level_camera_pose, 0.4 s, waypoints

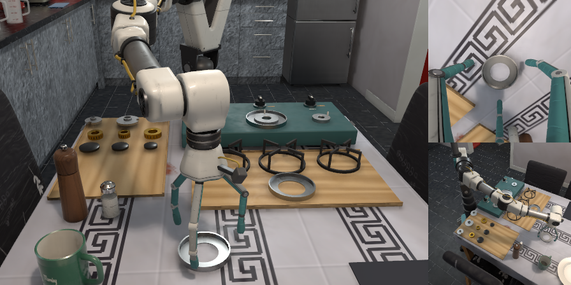R -16 507 623, 0 100 0, -95 0 -31, 136, tips 0 -75 199, 65 37 199, -64 37 200. Base. Camera 549, 0 44 90, 100 -1 0
R496627406500600500405500469136t500500500i500500500m500500500 B500500500

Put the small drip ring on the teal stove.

R496633406500600500404500472123t500507500i493496500m506496500
